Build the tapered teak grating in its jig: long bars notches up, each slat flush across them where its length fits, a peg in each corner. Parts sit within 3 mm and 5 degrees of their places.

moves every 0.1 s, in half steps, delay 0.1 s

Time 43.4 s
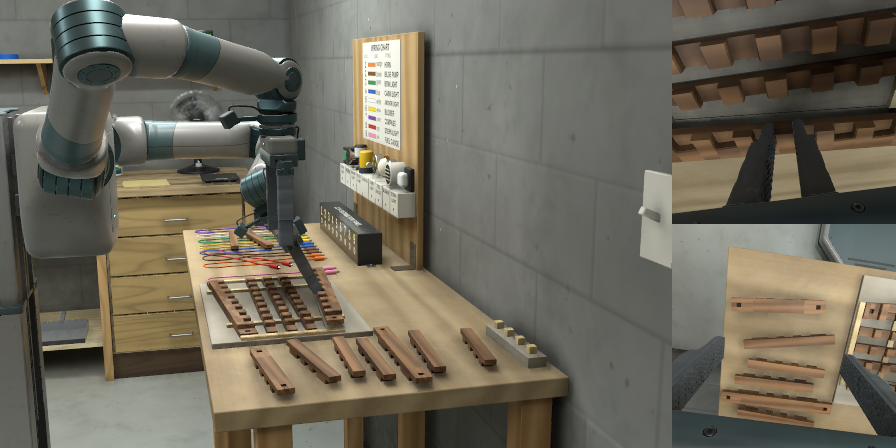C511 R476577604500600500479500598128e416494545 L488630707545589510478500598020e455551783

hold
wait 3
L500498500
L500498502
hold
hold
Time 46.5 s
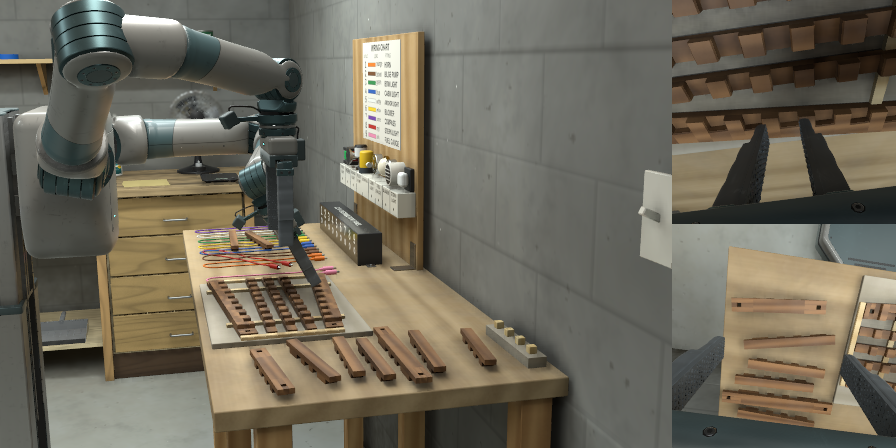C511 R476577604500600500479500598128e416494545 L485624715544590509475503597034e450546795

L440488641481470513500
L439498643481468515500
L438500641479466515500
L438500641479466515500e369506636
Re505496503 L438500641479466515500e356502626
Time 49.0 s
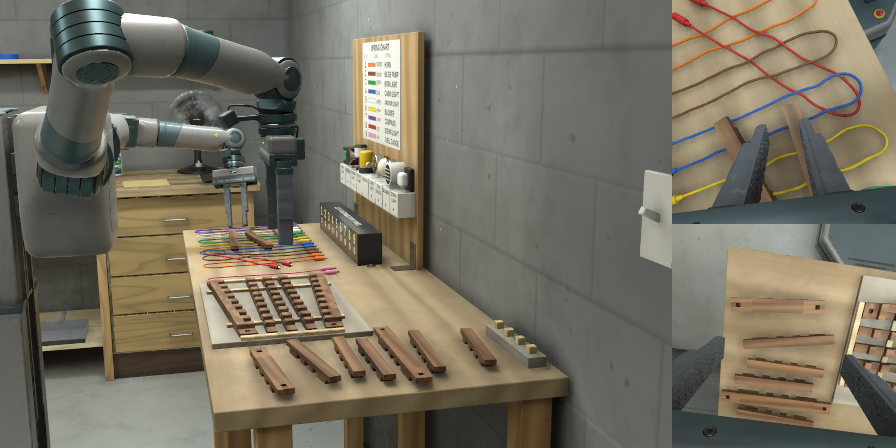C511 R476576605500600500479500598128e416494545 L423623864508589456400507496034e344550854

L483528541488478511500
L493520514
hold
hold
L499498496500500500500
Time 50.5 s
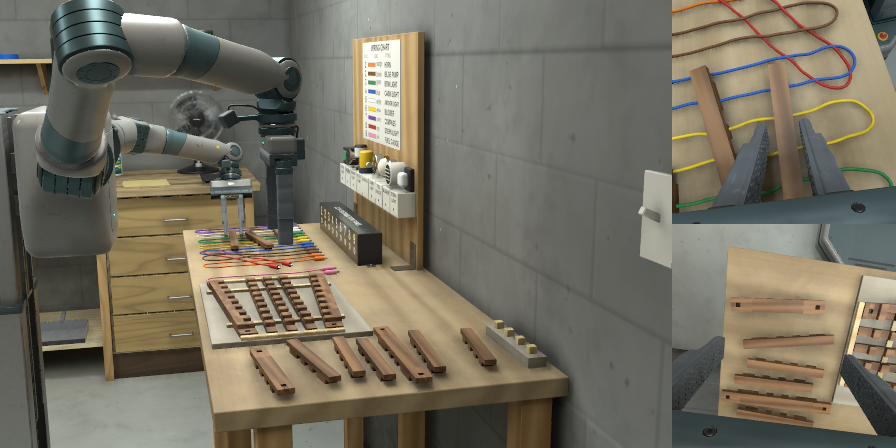C511 R476576605500600500479500598128e417494545 L420633872508586450401500484034e349553855

hold
L498502499500500500466
hold
hold
hold
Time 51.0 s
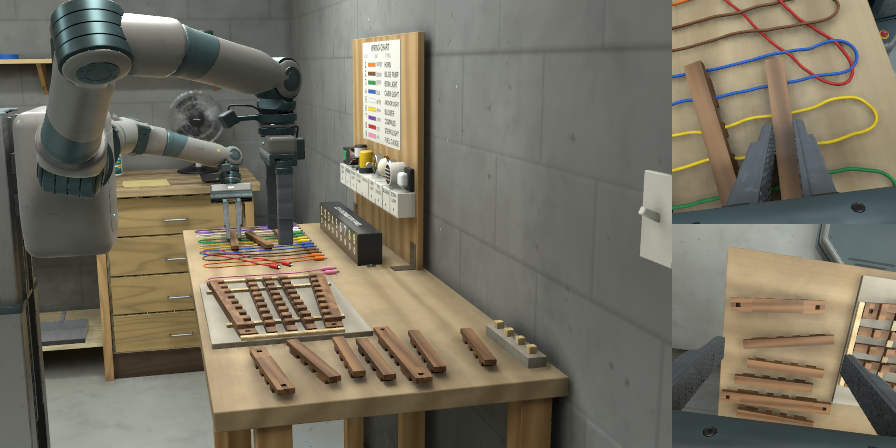C511 R476576605500600500479500598128e416494545 L420635872508586450401500484021e350553855

L500486498
L500464498
L502438483
L508418459500502500500
L516420422500512500500
L523438387500524500500
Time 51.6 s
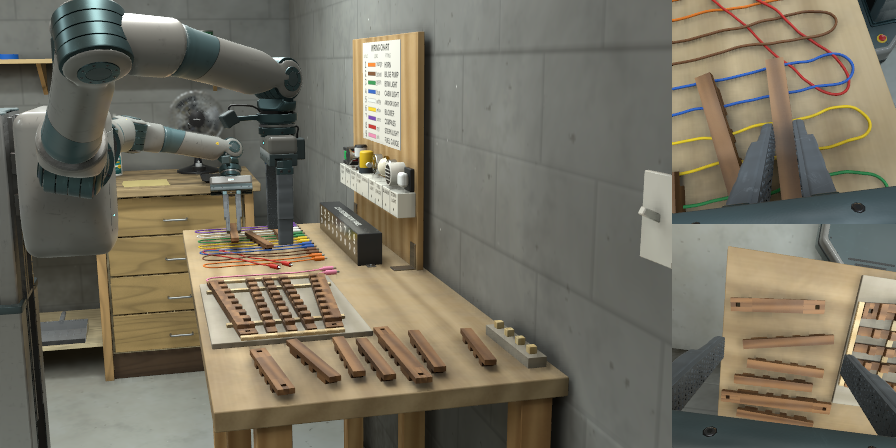C511 R476576605500600500479500598128e416494545 L421625868508587451401500485021e345550855

L527462361500536500500
L529482351498540500500
L530492348498542500500
L530498346498544500500
L530498346498544500500e566506502
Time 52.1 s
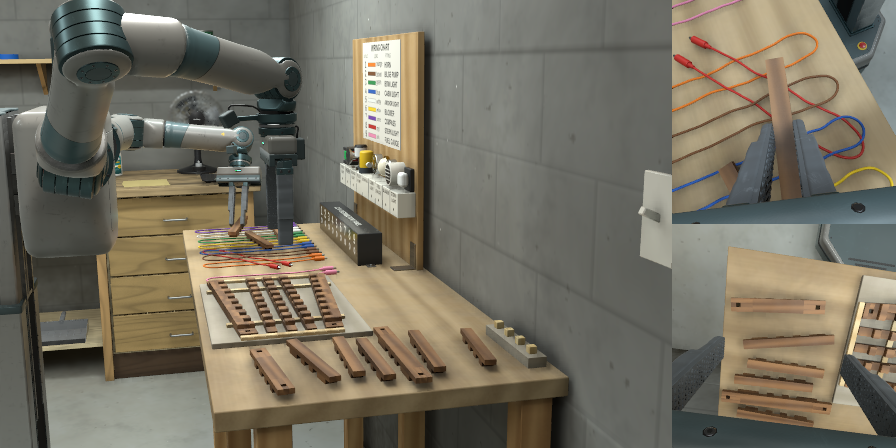C511 R476577605500600500479500598128e417494545 L428619839495587451401500511021e350551855

L530498346498546500500e580504499
L530496348498544500500e592502496
L531498350498544500500
L531498350500544500500
L531498350500544498500
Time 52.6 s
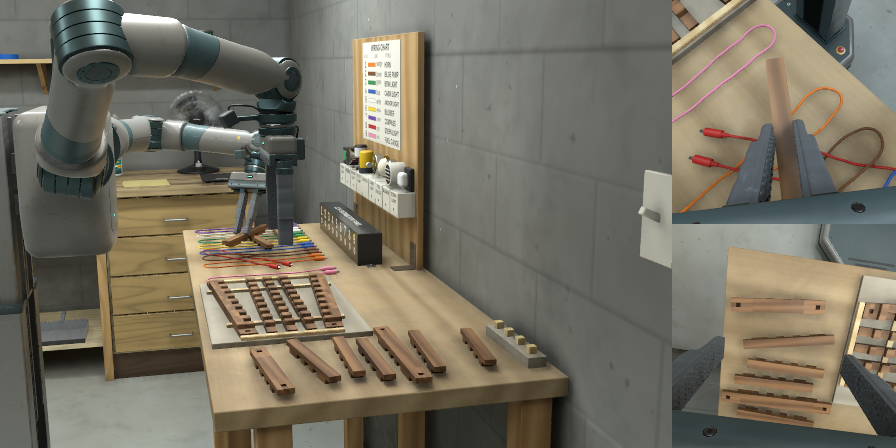C511 R476577605500600500479500598128e416494545 L435619807478587455410499543021e369552854

L531498352500544498500
L531498352498544499500
L531498352498544500500e646508447
L531498352498544500500
L530496355500544500500
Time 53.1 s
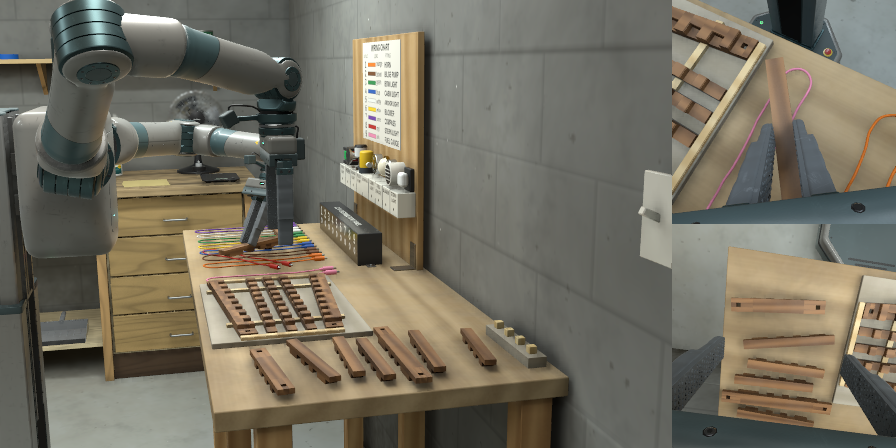C511 R476577605500600500479500598128e416494545 L442619775465587465429500570021e399554845

L532496354500544498500
L532498354500542498500e647510393
L532502354498540499500e640508383
L531510360498538500500
L529520375498538500500
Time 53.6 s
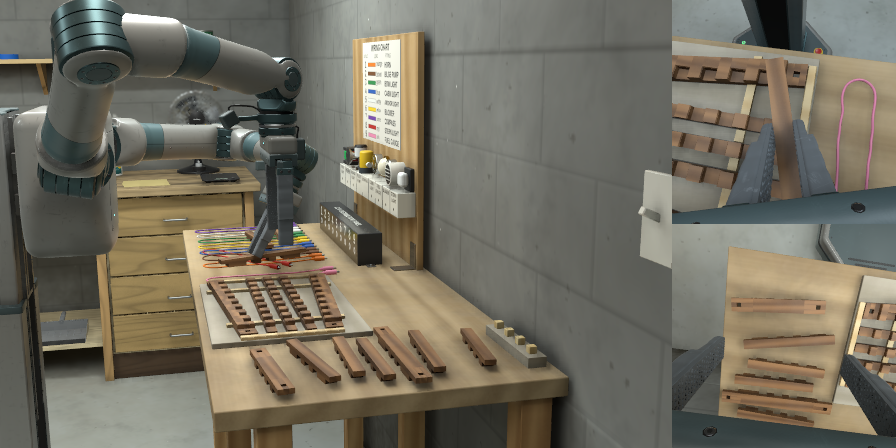C511 R476577605500600500479500598128e416494545 L450619743455587478455500589021e430556822

L521528404500538498500
L512532441500532498500
L503526472500522498500
L498514492500512498500
hold
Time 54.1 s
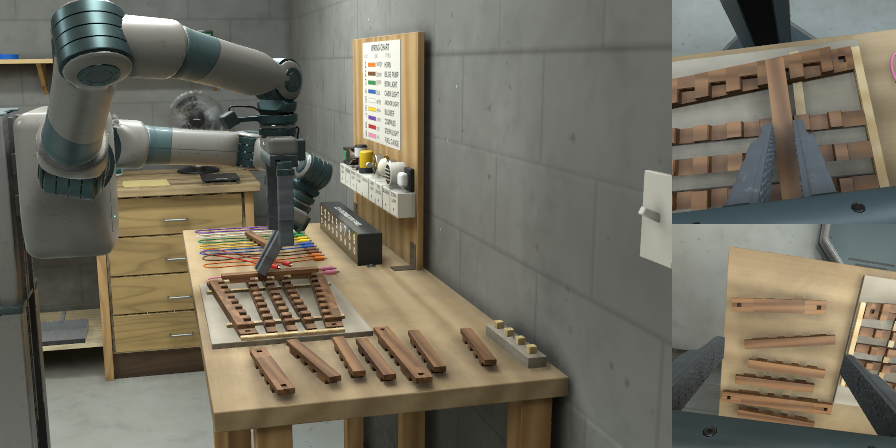C511 R476577604500600500479500598128e416494545 L454625727451587489477500597021e442560807

hold
hold
hold
L499500502
L500504506498500500500
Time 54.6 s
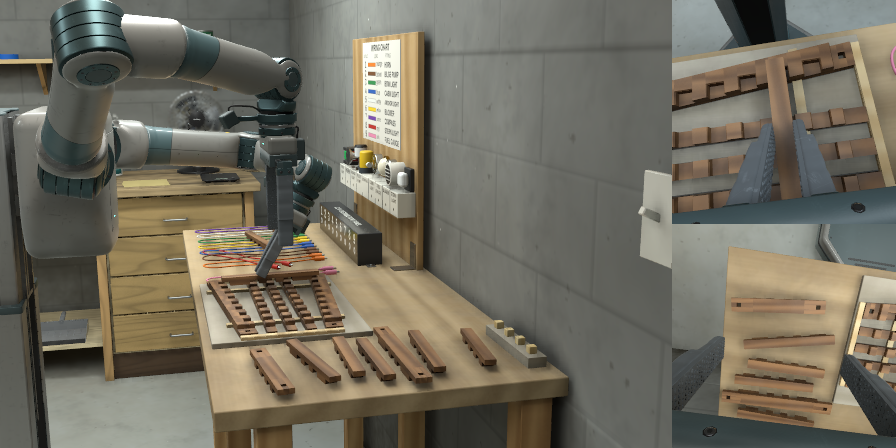C511 R476577604500600500479500598128e416494545 L454625727452587490479500598021e442560806

L498510507
L497512505
L497512503
L499512502
L499512502
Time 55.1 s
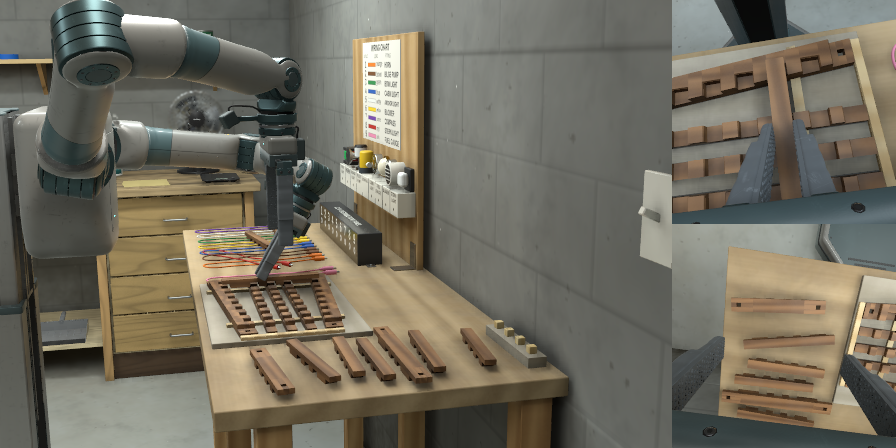C511 R476577604500600500479500598128e416494545 L454628727451587489479501598021e442562807

L499512502
L498512500
L498512500
L498512500
L498512500
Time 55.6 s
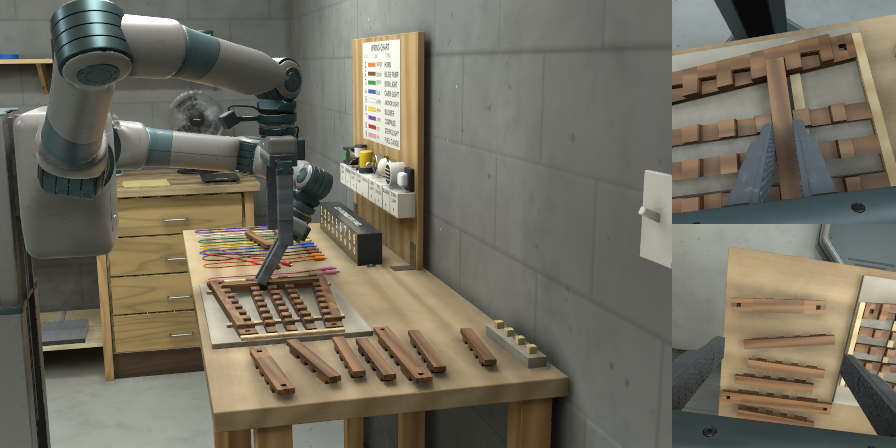C511 R476577604500600500479500598128e416494545 L454631728451587489479500598021e442564807

L496510501
hold
hold
L498500500500500500510
L498498500500500500506
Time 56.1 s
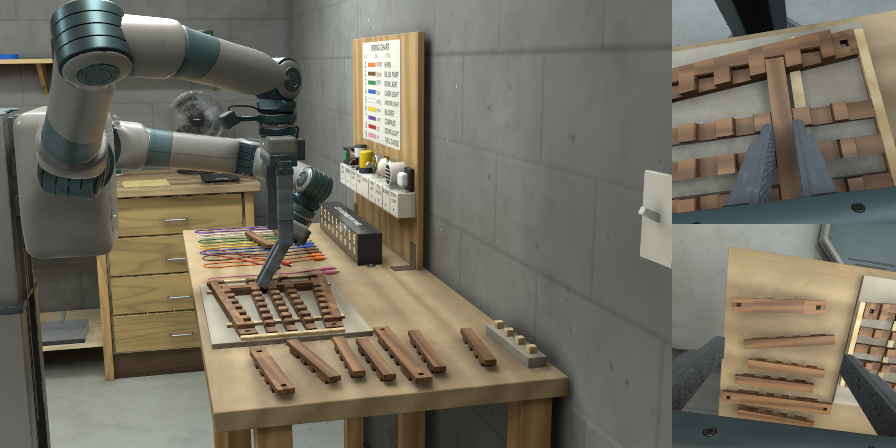C511 R476577604500600500479500598128e416494545 L454632727451587489479501598022e441565807

hold
L499496502
hold
L497492503
L497474505e501478504
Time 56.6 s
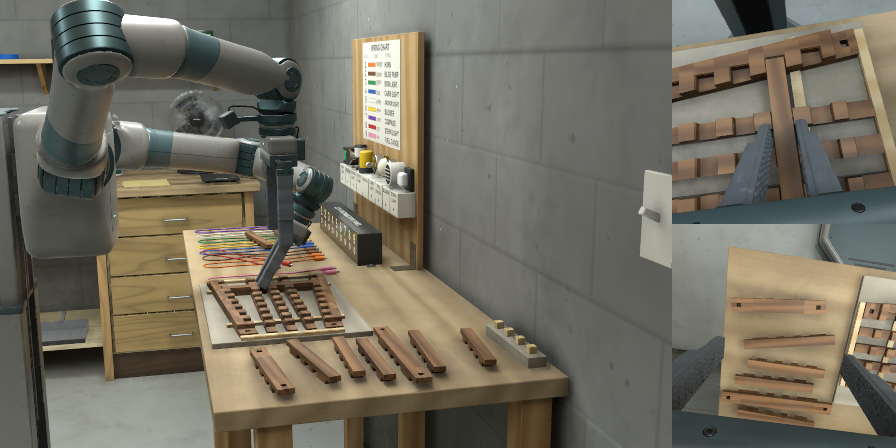C511 R476577604500600500479500598128e416494545 L454632728451586489479501598027e441565807

L498454515500498500507
L498444552505492497500
L497450594509486494500
L496464633514480490500
L495480654518474489500
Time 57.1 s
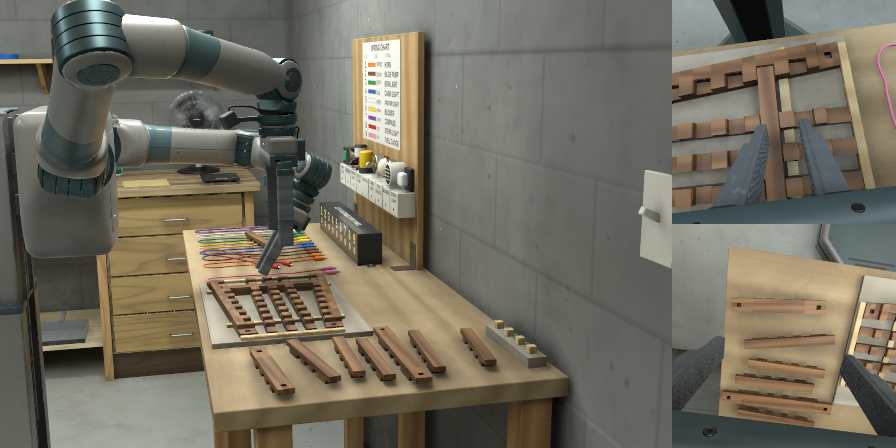C511 R476577604500600500479500598128e416494545 L454623737454588489474498596034e435557817

L497492662521468486500e410464594
L497498663525466485500
L499500663527464485500
L497502663527464485500
L497502663527462483500
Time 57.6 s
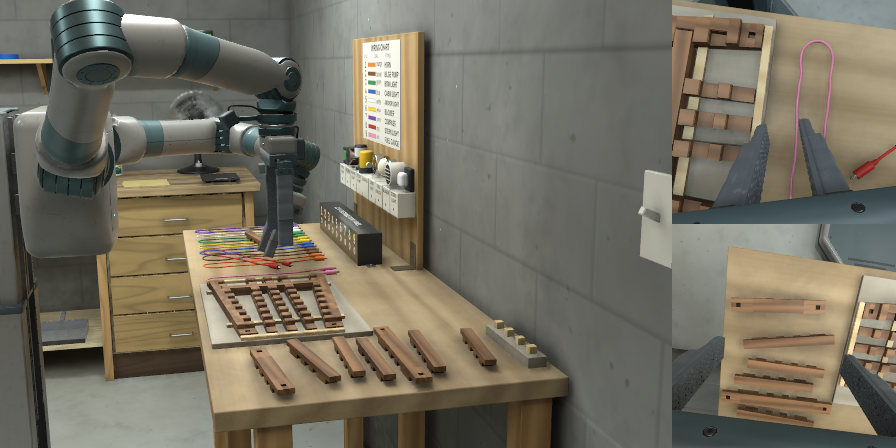C511 R476577604500600500479500598128e416494545 L454622772465594494450487586034e414550836

L497500663527464483500
L498500665527464483500e410482551
L498500665527464483500
L498498665527462483500
L496500666527462483500
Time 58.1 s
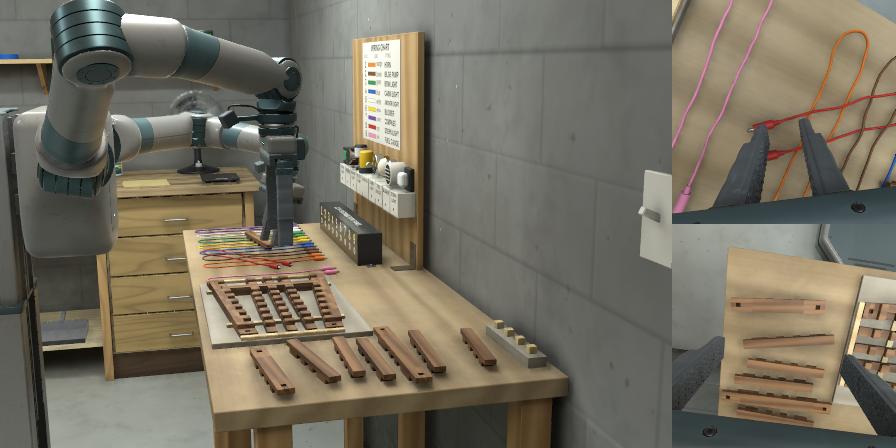C511 R476577605500600500479500598128e416494545 L453622807477597504427480565034e393548847

L496498666527464485500
L496498666527464485500
L498498665527464483500e449498517
L497498663529464483500e453498512
L498496665529464483500e463496509
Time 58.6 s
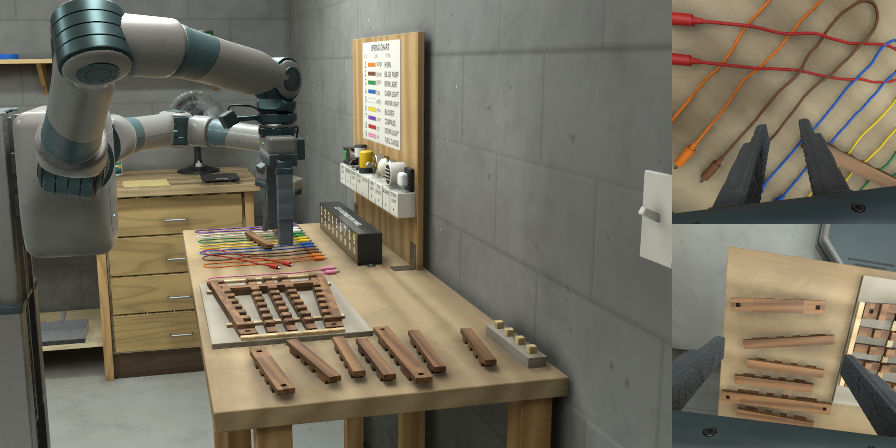C511 R476576605500600500479500598128e416494545 L453623843485597518410479538034e379547852

L496496666529462483500
L498496665527462483500
L496498666527464483500
L495500664525466484500
L495502662525468485500
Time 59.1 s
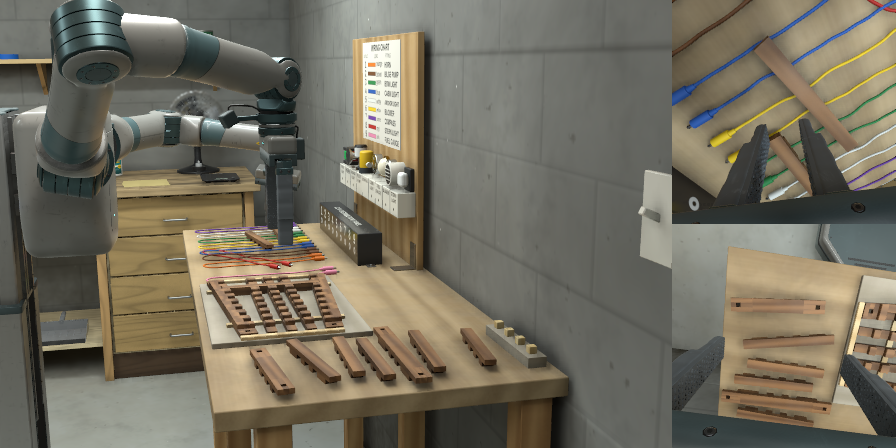C511 R476576605500600500479500598128e416494545 L452622879489594533401486508034e374548853

L496510651525468485500
L498520632527466485500
L498528593523470486500e525512494
L500528551519476487500
L501518520
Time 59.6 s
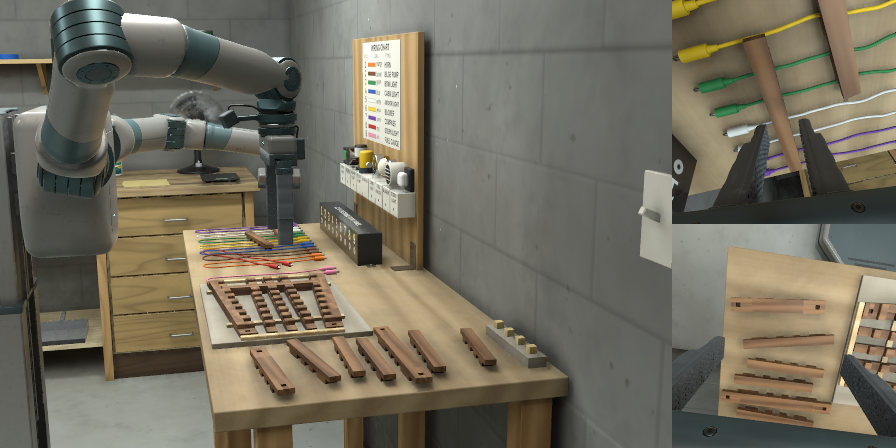C511 R476577605500600500479500598128e416495545 L450626908489588545402496482034e378551852

L501508504507494496500
hold
hold
hold
hold
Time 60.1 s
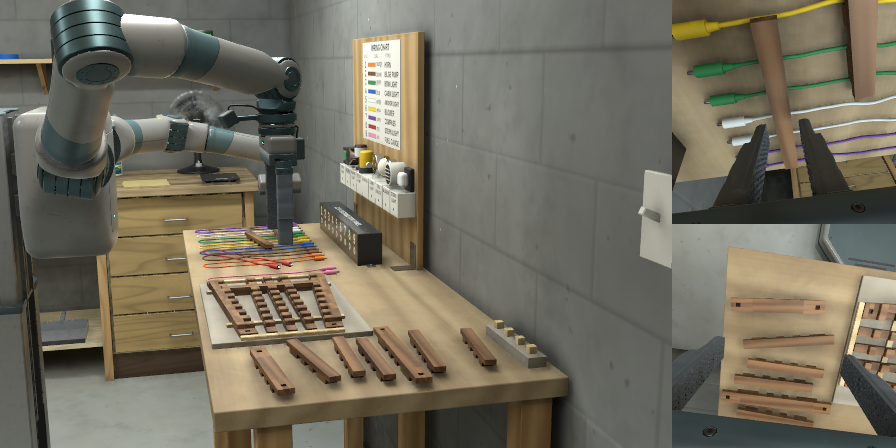C511 R476577605500600500479500598128e416495545 L451628909489587549402500478034e378551852

hold
L499496496
hold
L499496496
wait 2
L498508499
L498520499
